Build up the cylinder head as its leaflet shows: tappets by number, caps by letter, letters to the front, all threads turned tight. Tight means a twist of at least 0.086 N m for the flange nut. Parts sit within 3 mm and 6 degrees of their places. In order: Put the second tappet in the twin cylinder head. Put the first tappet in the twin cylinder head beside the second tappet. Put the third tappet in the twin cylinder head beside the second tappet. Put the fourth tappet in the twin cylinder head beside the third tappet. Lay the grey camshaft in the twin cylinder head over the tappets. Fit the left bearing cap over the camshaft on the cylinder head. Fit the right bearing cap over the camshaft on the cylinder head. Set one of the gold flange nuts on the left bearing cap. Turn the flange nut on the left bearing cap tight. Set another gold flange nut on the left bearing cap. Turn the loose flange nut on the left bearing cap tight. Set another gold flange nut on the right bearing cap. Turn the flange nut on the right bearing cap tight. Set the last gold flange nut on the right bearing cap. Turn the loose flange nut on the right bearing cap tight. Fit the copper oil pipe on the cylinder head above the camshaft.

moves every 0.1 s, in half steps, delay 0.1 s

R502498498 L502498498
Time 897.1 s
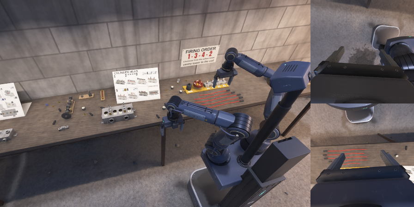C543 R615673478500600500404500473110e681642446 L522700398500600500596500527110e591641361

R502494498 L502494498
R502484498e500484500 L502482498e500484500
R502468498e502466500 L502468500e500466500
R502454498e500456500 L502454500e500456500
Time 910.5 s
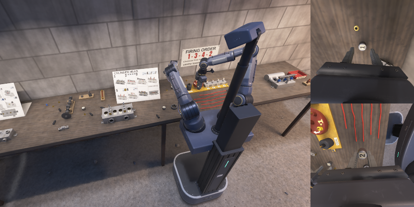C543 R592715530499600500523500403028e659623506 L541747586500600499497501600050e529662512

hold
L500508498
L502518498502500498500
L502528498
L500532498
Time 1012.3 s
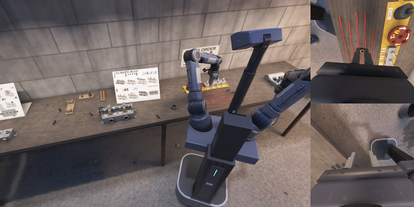C543 R733717482500600500471500404039e703619421 L620715541500600500490500599012e560628500

B495506500
B489513500
L492498497 B482520500
L492498497 B476528500
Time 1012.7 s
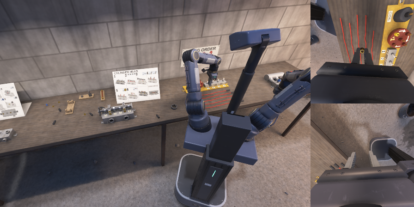C543 R729717480500600500471500404039e700619420 L616715539500600500490500599012e557628498

B471533500
B467538500
B463543501
B460547501
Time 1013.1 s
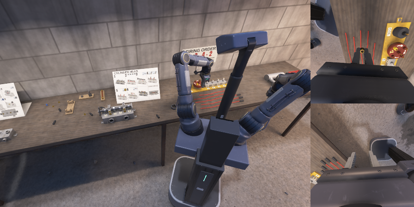C543 R711717472500600500471500404039e683618412 L598715531500600500490500599012e540627491

B457551500
B455553500
B455553501
B454554501
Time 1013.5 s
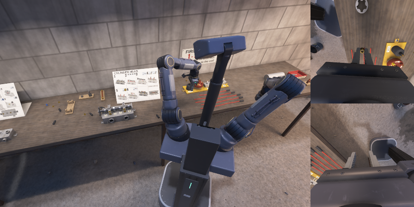C543 R684717461500600500472500404039e658618402 L571715520500600500489500599012e515627480

B454554500
B455553500
B459549500
B461546500
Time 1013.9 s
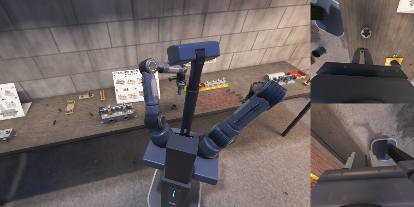C543 R657717449500600500472500404039e630619390 L544715508500600500489500599012e487627468

B465541500
B468536501
B474530501
B479525500
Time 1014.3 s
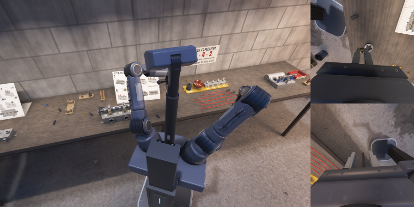C543 R636717440500600500472500404039e609619381 L523715499500600500489500599012e465628459

B485518500
B490511500
hold
B498506500
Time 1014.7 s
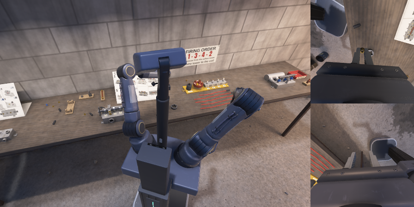C543 R628717437500600500472500404039e599619376 L515715496500600500489500599012e455628454

B497512500
B493522500
B490530500
B487538500
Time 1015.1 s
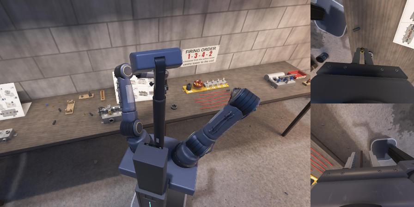C543 R622717437500600500472500404039e593619376 L509715496500600500489500599012e450628454

B485545500
B483552500
B482556501
B480562501
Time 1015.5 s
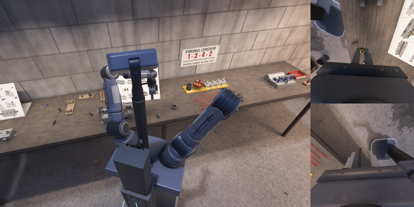C543 R600717436500600500472500404039e574618376 L487715495500600500489500599012e430627454

B478565500
B478566500
B478567500
B478566500
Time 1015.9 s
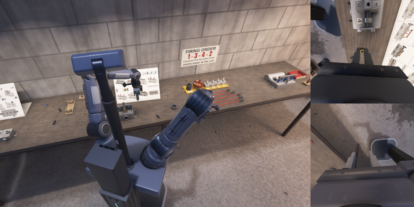C543 R571717436500600500472500404039e545619375 L458715494500600500489500599012e401627453

B478567500
B479564501
B480560501
B482555500
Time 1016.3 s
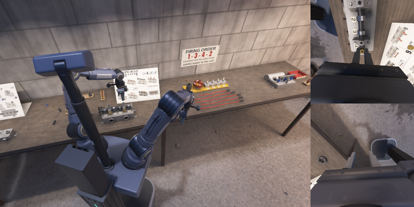C543 R541717435500600500472500404039e515619374 L428715494500600500489500599012e372628452

B484548500
B486542500
B488536501
B491528500
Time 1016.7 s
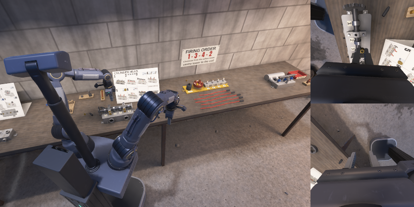C543 R520717435500600500472500404039e493619374 L407715493500600500489500599012e349628452

B494519500
B497510500
hold
hold
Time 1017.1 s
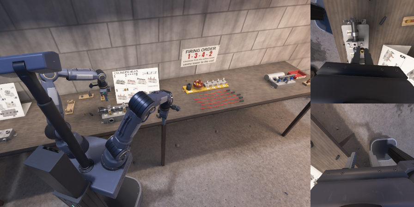C543 R513717435500600500472500404039e484619374 L399715493500600500489500599012e340628451

hold
hold
hold
L496518496500496500500
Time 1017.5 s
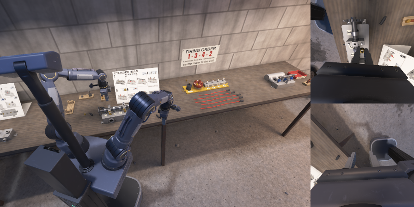C543 R513717435500600500472500404039e483619374 L400715493500600500489500599012e340628451

L497536494500492498500
L496546496
L496542498502496500500
L498526498
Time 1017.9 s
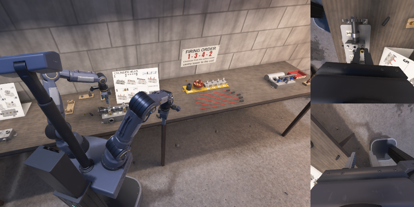C543 R513717435500600500472500404039e483619374 L399723492501600500485500599012e341629453

L498508498
hold
hold
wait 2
L498500498498500500500
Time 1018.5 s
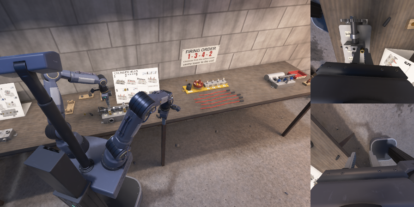C543 R513717435500600500472500404039e483619374 L399725492500600500484500599012e341629454

L500504498
L500508500
L498508500
L498506498
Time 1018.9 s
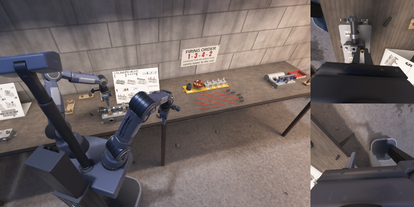C543 R513717435500600500472500404039e483619374 L400726493500600499484501599012e342630455

L498506498
L498498498
L498496498500500500500
hold
hold
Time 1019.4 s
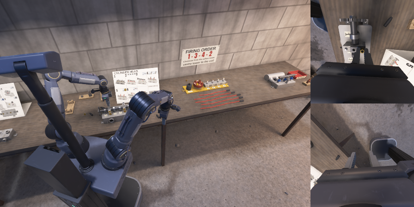C543 R513717435500600500472500404039e483619374 L399727492500600499484501599012e342630455

hold
hold
L498496500500536500500
L498498500500572500500
L498500500500596500500
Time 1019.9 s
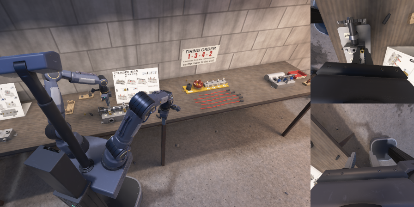C543 R513717435500600500472500404039e483619374 L399727492500600499501501600012e342631455

L500500500500610500500e482520520
L498500500500614500500
L498500500500614500500
L498500498500614500500e482524518
